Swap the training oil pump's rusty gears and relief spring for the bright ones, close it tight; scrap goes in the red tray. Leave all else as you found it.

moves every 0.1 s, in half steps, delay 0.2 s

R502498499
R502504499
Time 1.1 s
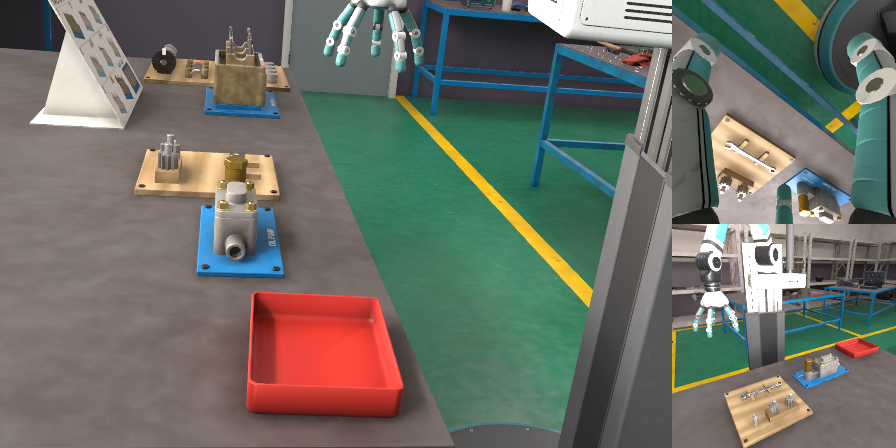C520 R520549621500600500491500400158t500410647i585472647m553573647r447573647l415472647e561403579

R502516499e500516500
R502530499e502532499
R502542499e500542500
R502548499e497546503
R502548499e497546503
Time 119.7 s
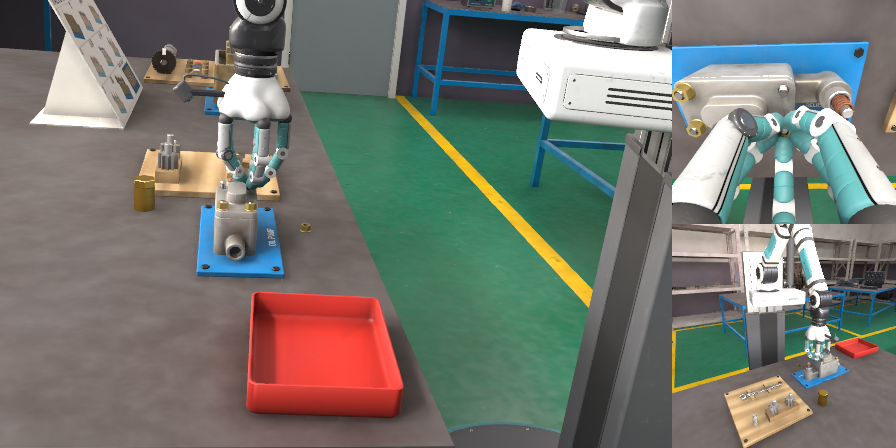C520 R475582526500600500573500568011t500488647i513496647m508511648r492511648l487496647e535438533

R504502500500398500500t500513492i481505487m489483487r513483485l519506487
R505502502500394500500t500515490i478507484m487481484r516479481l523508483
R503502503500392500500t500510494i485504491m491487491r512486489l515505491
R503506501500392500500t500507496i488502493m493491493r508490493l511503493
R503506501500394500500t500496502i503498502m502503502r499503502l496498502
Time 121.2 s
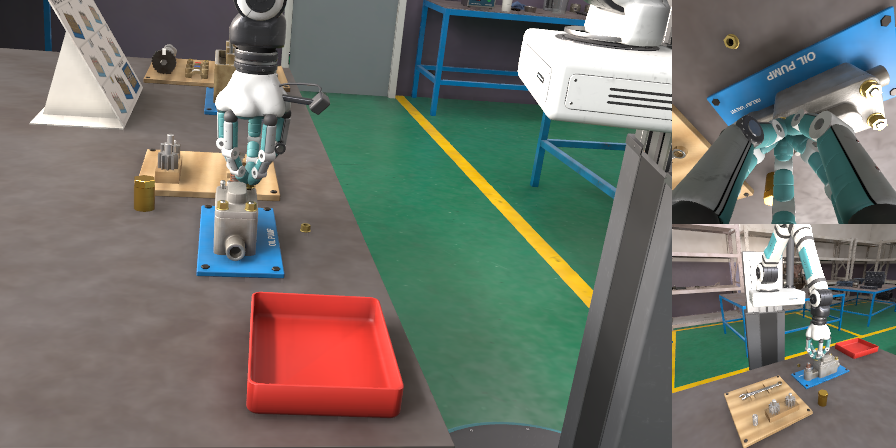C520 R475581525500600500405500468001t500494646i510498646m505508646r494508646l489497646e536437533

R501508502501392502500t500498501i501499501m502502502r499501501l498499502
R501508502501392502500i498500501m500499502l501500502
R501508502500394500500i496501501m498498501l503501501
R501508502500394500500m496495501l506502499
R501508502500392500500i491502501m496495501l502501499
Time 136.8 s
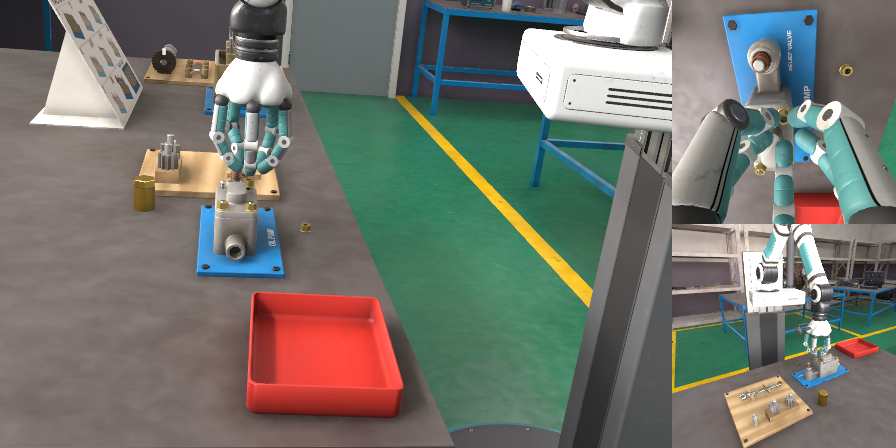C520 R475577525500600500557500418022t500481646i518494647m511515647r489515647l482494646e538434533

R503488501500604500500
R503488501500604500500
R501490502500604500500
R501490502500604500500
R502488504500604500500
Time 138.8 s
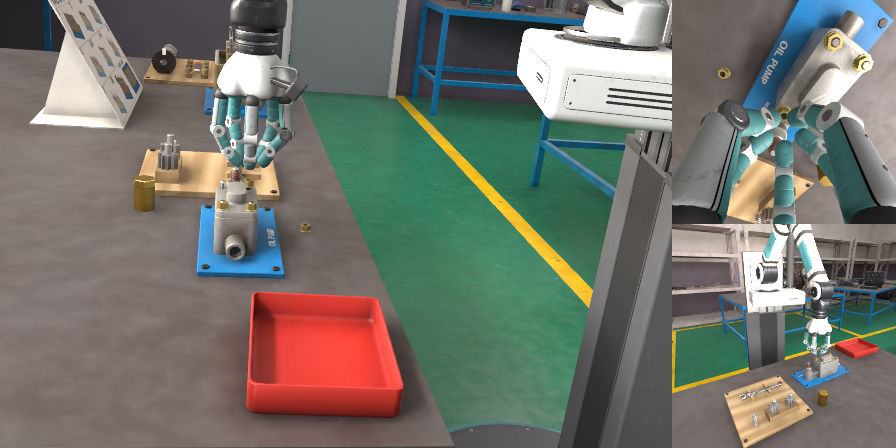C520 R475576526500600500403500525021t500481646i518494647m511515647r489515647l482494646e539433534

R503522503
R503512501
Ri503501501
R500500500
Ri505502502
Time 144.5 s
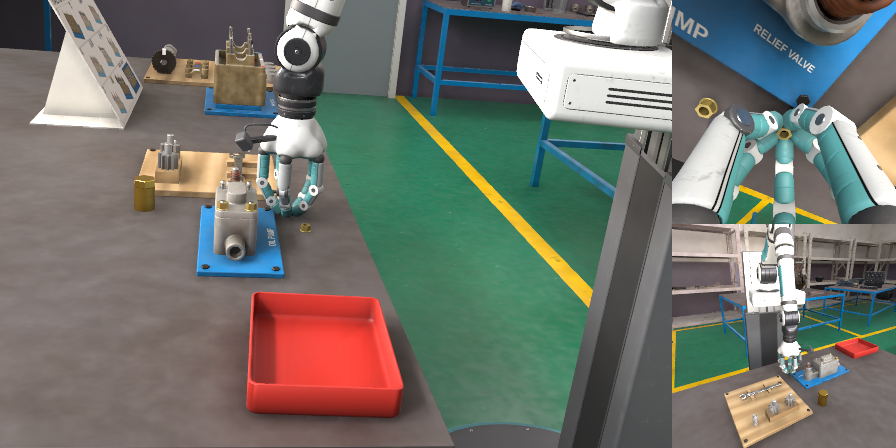C520 R489602552500600500520500598013t500485646i513493647m509512647r492512647l487496646e529445548

Rm502503500
R501496502i505501501r499501500
R501482502i505500502
R501468502i505500502
R503476501i502500501
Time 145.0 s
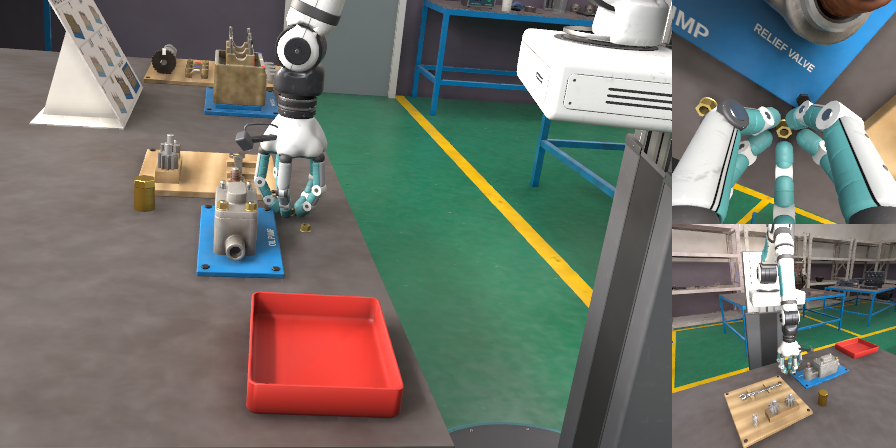C520 R489601552500600500520500598024t500481646i517494646m512517646r488516647l481494646e529445548

R503490501i499500500
hold
hold
R503470501500504500500t500501500i498500500m499499500r501499500l501500500
R501440497500510500500t500502499i496501498m498497498r502497498l503501498
R497420477501514502500t500506497i491503495m495493496r505493496l508502496
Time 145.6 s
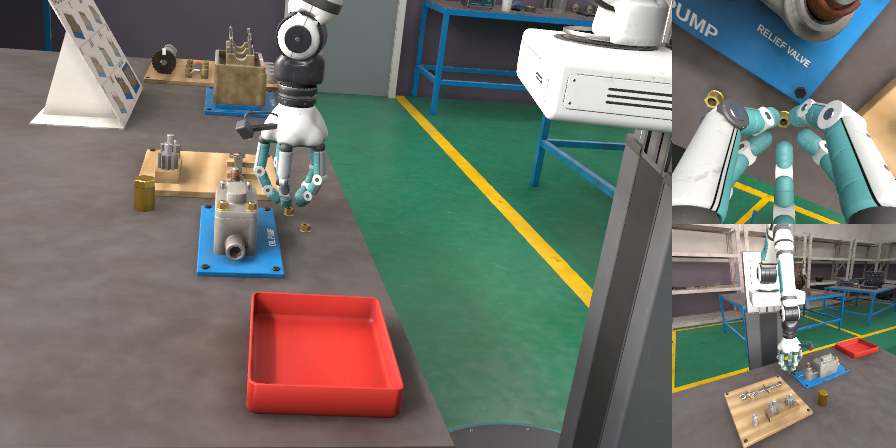C520 R489597552500600500520500598024t500481646i519494647m512516646r488516647l481494646e531442548

R492418454500516500500t500501500i499501500m499500500r500499500l501500500
R485436426500516500500t500499501i502499501
R478458405500516500500t500497502
R474474394499518498500m501501501r499502501
R475480391497518499500i501500501m501500501
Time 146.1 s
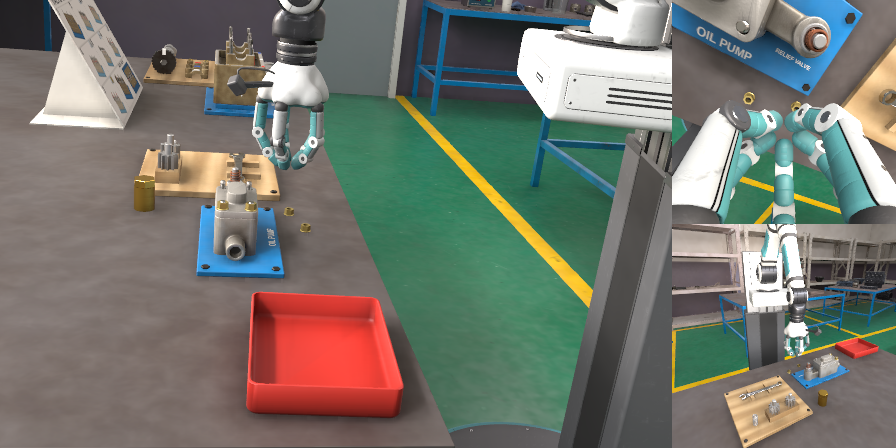C520 R487579542499600500532500595017t500483646i515495645m510514645r490513645l484495645e542430541

R476482395498518501500
R478480399498516501500
R482482414498514501500
R486486434500510500500
R493492466500506500500
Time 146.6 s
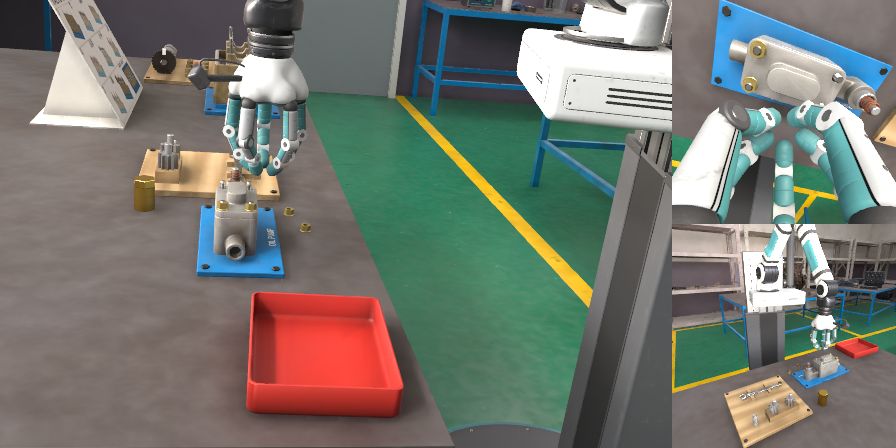C520 R480573513500600500547500588021t500482647i518494647m511515647r489515646l483494646e543431528

hold
R503498503
hold
R503504501t500502500i498501500m499498500r501499501l501500501
R503534501t500505500i495502500m497496500r502497501l504501501
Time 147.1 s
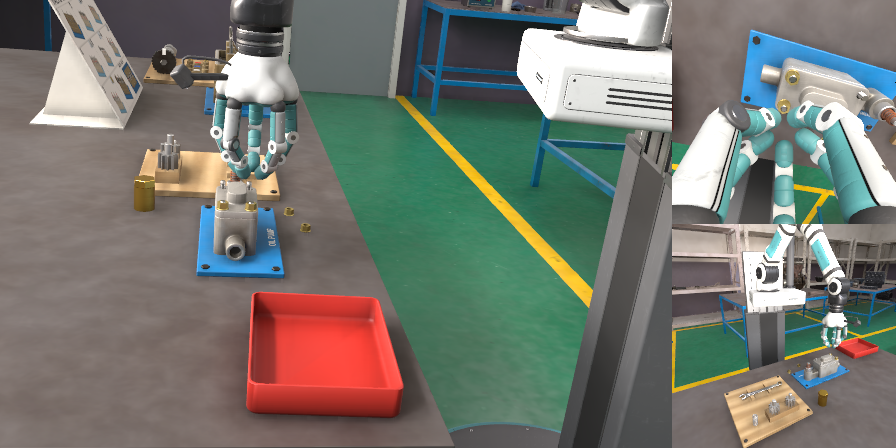C520 R478572504500600501552500586021t500482647i518494647m511515647r489515646l483494646e543432524

R503560503i495502500r503496500
R502556504t500505500i494502500m496496500r504495500l505502500
R501536502t500505500i494502499m496495499r504495499l506502499
R503516501498498501500t500505500i494502500r503495500l506502500
R505504502498488501500t500501499i497501498m499498499r502497498l503501499
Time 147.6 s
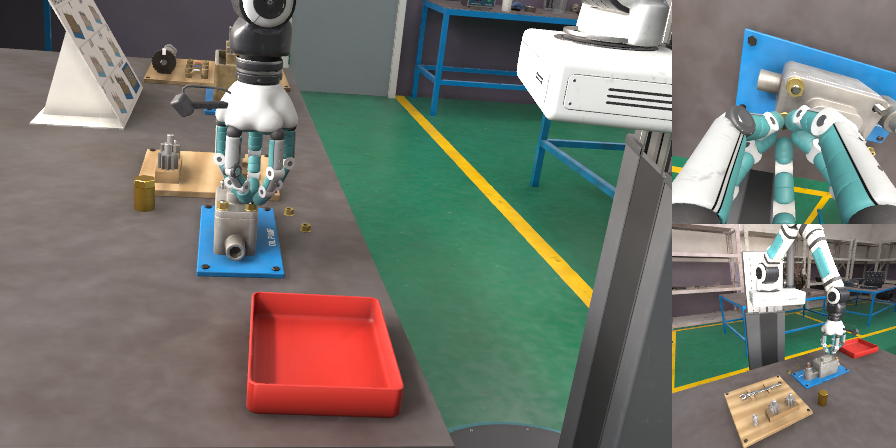C520 R478582504500600501552499586012t500486647i513496647m509512647r492512647l486495647e537438522

R503502503500454500500t500510493i485504490m492488491r509487490l514504491
R503504503500418500500t500519487i473508480m485478482r515478481l525508481
R503502501500400500500t500525483i467509473m484472476r519474475l531511474
R501502502500396500500t500523484i466506473m490472478l528512476
R503506501500396500500t500518487i472503478m488476479r519481479l524512479
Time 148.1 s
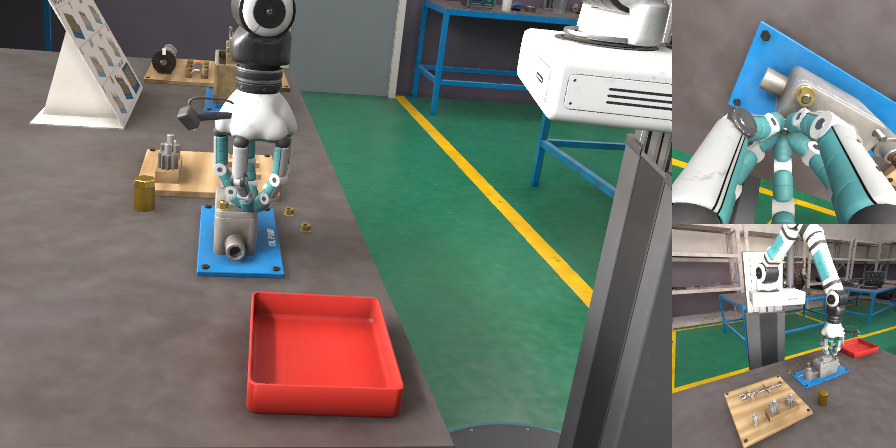C520 R478583504500600500521500598008t500488647i513499647m502512645r492508646l490495647e536439522

R503508501500396500500i471503477m487475478r519480478
R503508501499396498500t500519487r520480478l525512478
R503508501499396498500i471503477
R503508501500396500500t500497502i501494502m506500502r502505502l496502502
R503508501500396500500t500500502
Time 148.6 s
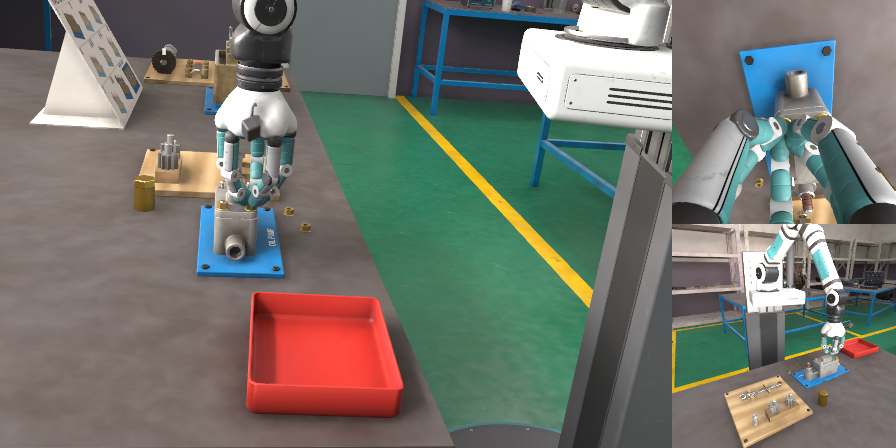C520 R478583504499600500432500573002t500492645i509503645m501509644r491504645l492494644e537438522

R503508501502398499500t500501502
R503508501500398500500t500502501
R501510502500396500500t500503501
R501510502500396500500t500503498i490501495m497493496r507497497l507505496
R500510500500396500500r506495496
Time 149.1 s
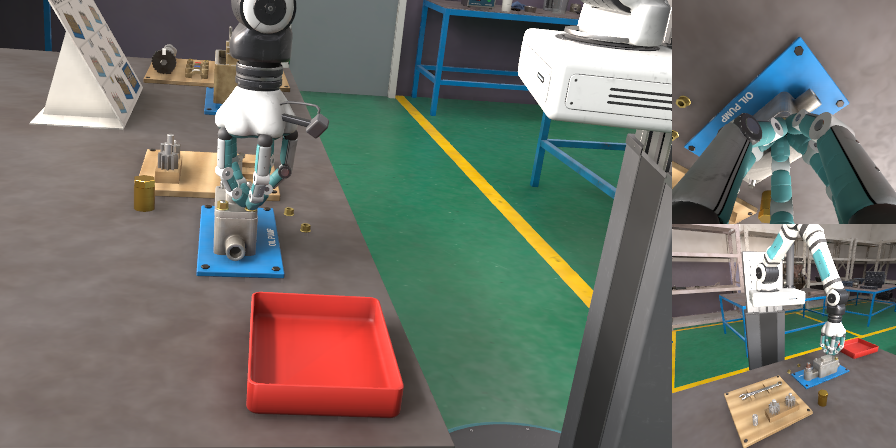C520 R478582504500600500401500486004t500493646i512498647m506511646r491506646l488494647e537438522

R500510500500396500500t500504497i488501494m496491495r507494495l509504495
R501510502500396500500t500504498m496493496r506495496
R501510502500396500500r507495497
R501510502500396500500t500505497i488502494m496492496r508495496l508506495
R500510500499396498500t500506497i487503493m496491495r508494495l509506495
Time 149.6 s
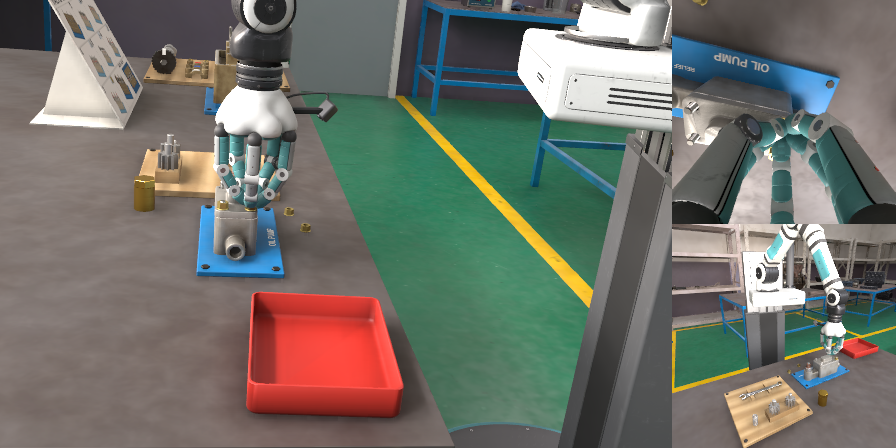C520 R478582504500600500455500411002t500494645i511498647m505509645r492506645l490494646e537438522

R500510500499396498500t500507496i486503492m495490494r508493494l512506493
R501510502500396500500t500508495i485504491m494490493r509492493l513507492
R501510502500396500500t500509495i484504490m493489492r510491492l514507491
R502510499500396500500t500510494i483504489m492488491r510490491l515507490
R502510499500396500500i482505489m492487491r511489491l516507490
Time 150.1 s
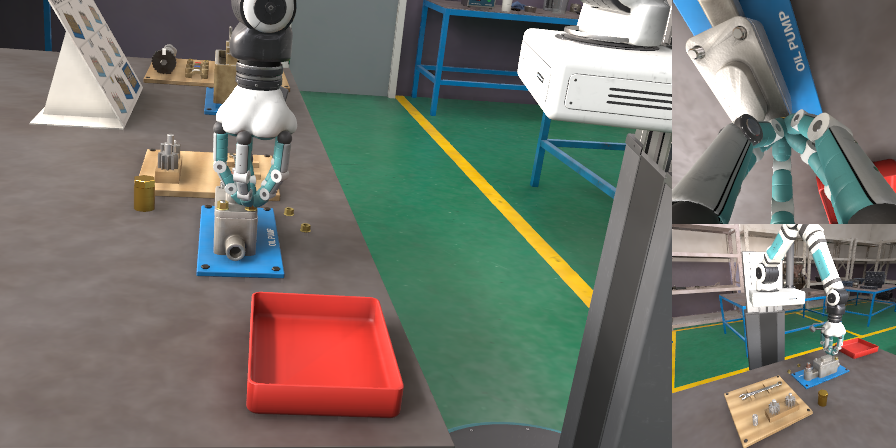C520 R478582504500600500548501412001t500494646i511498647m505508646r493506645l489495647e537438522

R503510501500396500500t500511493i481505487m491486490r511488490l517508488
R503510501499398498500t500512493i480505487m491485489r512487489l518508488
R503510501499416498500t500513492i479506486m490484488r513486488l519508487
R502510499500456500500i478506485m490484487r513485487l520508486
Rt500514491i477506484m489483486r514484486l521509485
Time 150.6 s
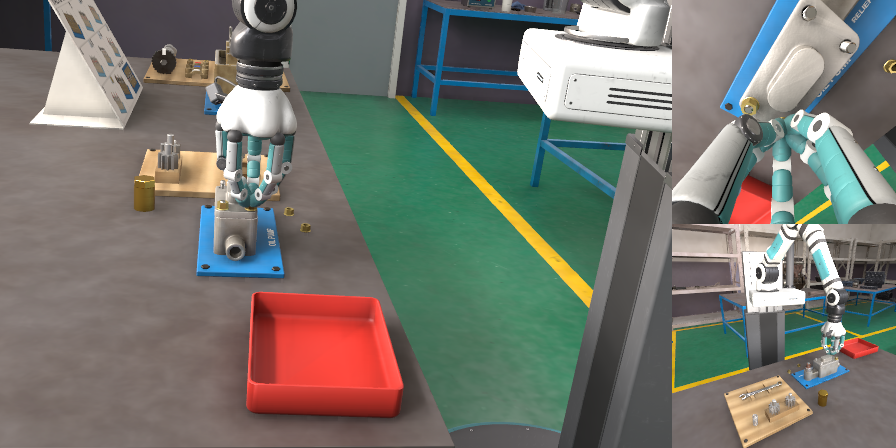C520 R478582504500600500599500489000t500494645i510498647m504508645r493506645l489495646e537438522

Rt500515490i476506483m488482485r515483485l522509484
Ri475507482m488481484r515482484l523509483
R503504501t500514490i477506483m489482485r514484485l522509484
R503490501t500506495i487503490m494490492r508492492l512506491
R502482499498518501500t500495500i500499498m502501499r501502499l501502498
R502484499498560501500t500490501i505497500m505505501r498507501l495500500
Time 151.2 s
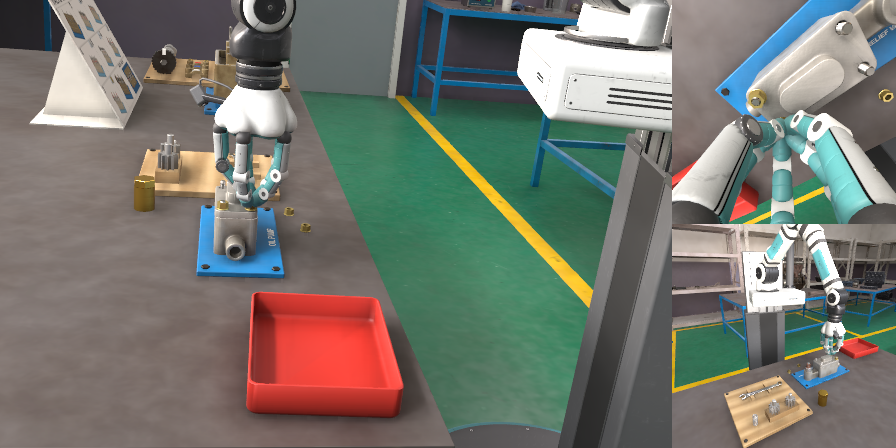C520 R478582504500600500600500508000t500494645i510498647m504508645r493506645l490495646e537438522

R505492502500592500500
R503496503500604500500t500493502i503498500
R501498502500604500500r499502501
R501498502500604500500
R503498501500604500500
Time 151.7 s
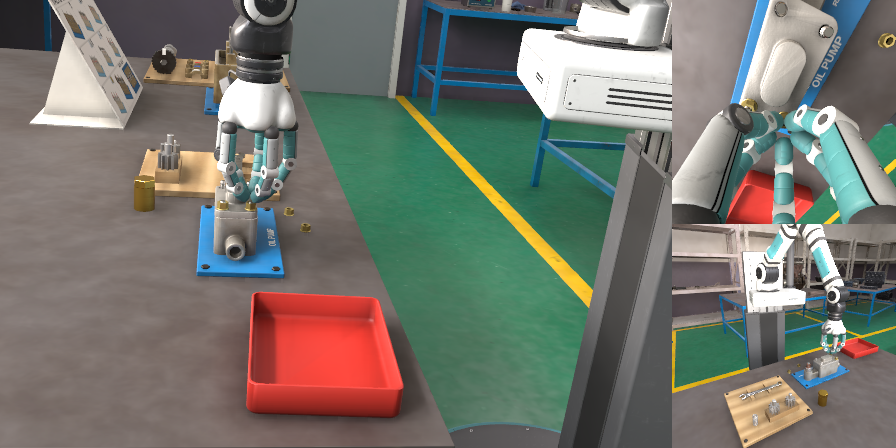C520 R478580504500600500587500451014t500485646i514496646m509512646r491512646l485495646e538437522

R503498501500604500500
R501500502500606500500
R501500502498606501500
R501498502498604501500
R501498502500604500500
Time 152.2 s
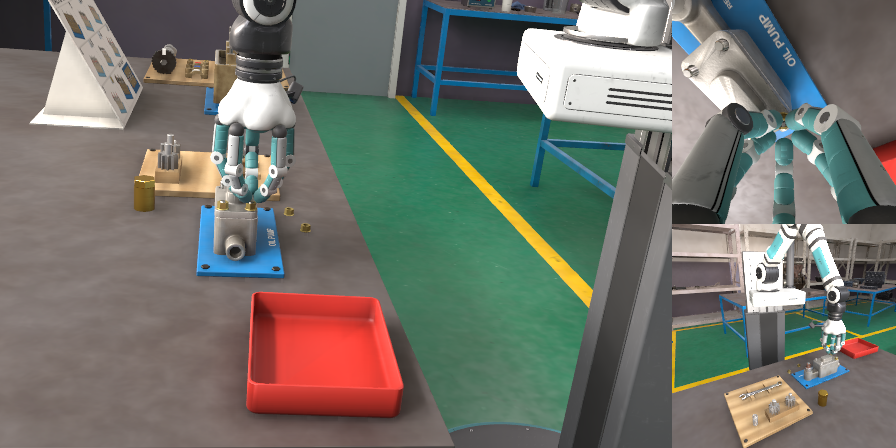C520 R478580504500600500507500400016t500484647i515495646m509513646r491513647l485495646e538437522

R501498502500604500500
R503498501500604500500
R503498503500604500500
R502498504500604500500
R501498502500606500500
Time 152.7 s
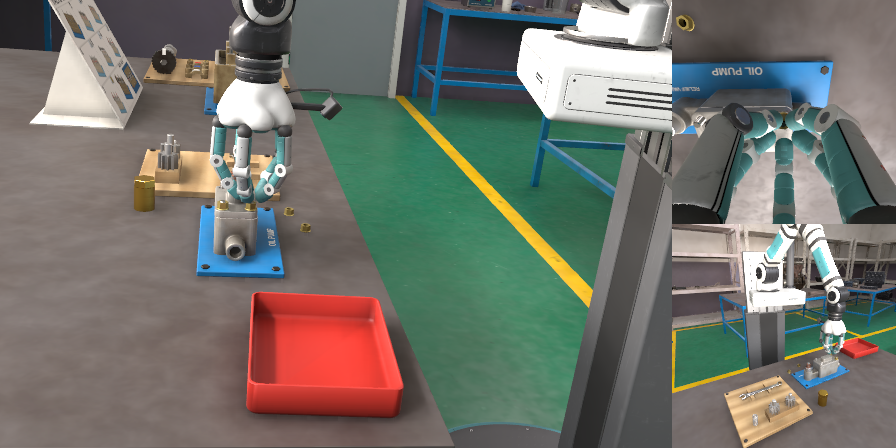C520 R478580504500600500420500439016t500484647i515495646m509513646r491513647l485495646e538437522

R503500501498606501500
R503500501498604501500
R503498503500604500500
R503498503500604500500
R503498501500604500500
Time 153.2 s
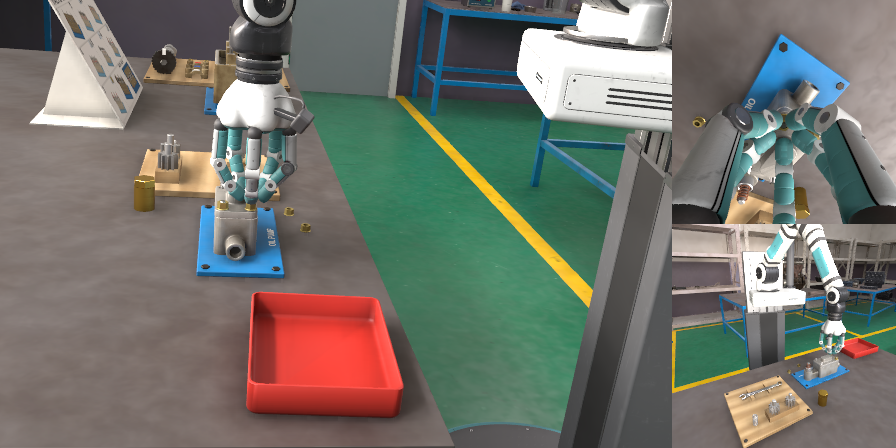C520 R478580504500600500406500533016t500484647i515495646m509513646r491513647l485495646e538437522

R501498502500604500500
R503498501500604500500
R503498501500604500500
R503498501500606500500
R503498501501606502500
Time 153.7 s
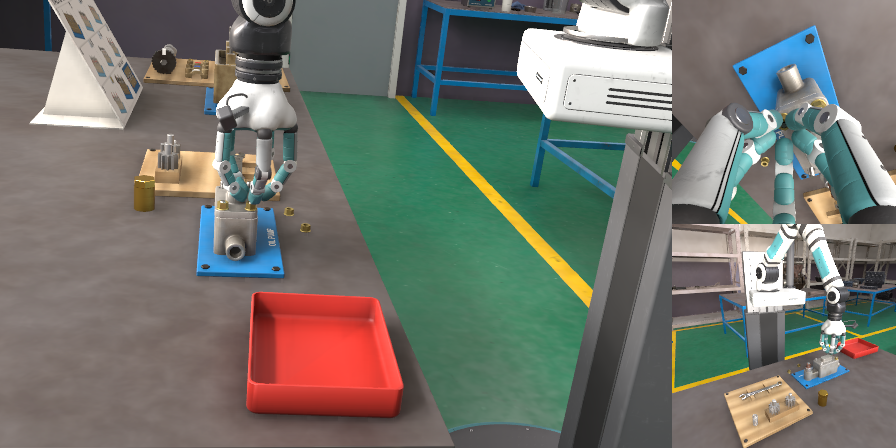C520 R478580504500600500475500597016t500484647i515495646m509513646r491513647l485495646e538437522

R503498501501594502500
R503498501498556501500
hold
R501498502500502500500
hold
